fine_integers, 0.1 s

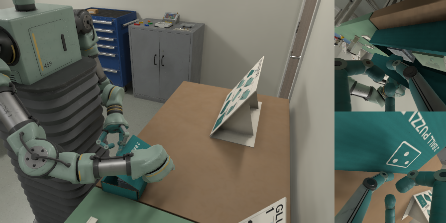R 510 -86 56, -32 57 -76, 14 82 56, 10, tips 0 0 146, 17 9 108, -17 10 109. L 376 -82 85, 44 -70 -56, 13 67 -73, 9, tips 0 0 147, 16 -10 109, -16 -10 108. Base. Camera 787 -655 688, -31 79 -53, 93 36 1
51048,-8606,5615,-539,-26545,-8523,990,0,-5,14649,1681,939,10824,-1703,958,10852,37580,-8188,8543,-979,24242,-11096,924,0,6,14669,1607,-962,10864,-1644,-966,10848,0,0,0

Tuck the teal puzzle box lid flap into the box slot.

50939,-8616,5465,-526,-26527,-8497,1300,0,-464,14873,1693,940,10877,-1694,955,10860,37545,-8223,7730,-882,23907,-11100,1099,0,255,14745,1634,-985,10886,-1629,-942,10875,-22,-1,-1
